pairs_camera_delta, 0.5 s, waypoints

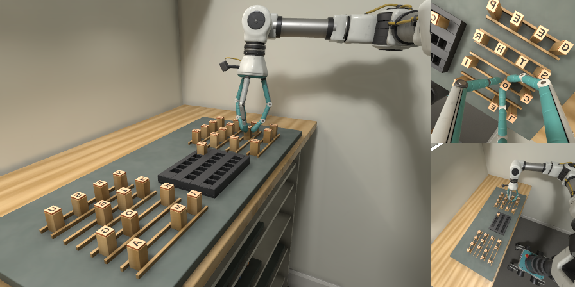R 93 -47 890, -7 97 23, 47 -17 87, 18, tips 0 -12 200, 16 7 200, -15 7 201. Base. Camera 339, -1 -93 -36

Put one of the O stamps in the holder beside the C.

position x=+1 y=-4 z=-2 rotation rx=-0.1 ry=+0.0 rz=+0.0 grip=-18 thumb thumb_x=+0 thumb_y=+4 thumb_z=-2 index index_x=-7 index_y=-2 index_z=-3 middle middle_x=+7 middle_y=-2 middle_z=-3
